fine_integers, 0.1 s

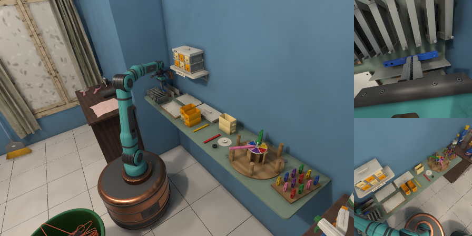R 184 665 929, 0 0 -100, -67 75 0, 4. Base. Camera 754 -1035 1718, -22 81 -55, 98 19 -11
18425,66519,92880,11200,-29299,-13,350,0,0,0

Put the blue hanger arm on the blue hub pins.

19492,61730,98245,11201,-29311,-7,39,0,-1,0
